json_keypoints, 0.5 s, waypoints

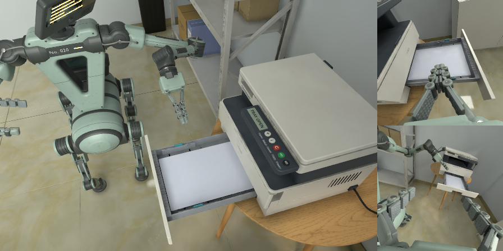R 478 -118 264, 3 95 -31, 100 -1 6, 116. L 544 371 164, 83 7 -56, 10 -99 3, 0. Camera 1160 238 837, -65 16 -75, 27 96 -3
{"right": {"points": [474.6, -232.3, 300.8, 410.1, -117.4, 260.1, 545.8, -118.7, 268.4]}, "left": {"points": [445.1, 363.3, 231.1, 545.3, 361.4, 164.2, 543.3, 381.3, 163.7]}}

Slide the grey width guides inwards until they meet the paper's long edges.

{"right": {"points": [474.7, -232.3, 300.8, 410.1, -117.4, 260.0, 545.9, -118.6, 268.3]}, "left": {"points": [443.5, 329.3, 167.1, 533.4, 334.8, 87.2, 529.9, 354.6, 87.1]}}
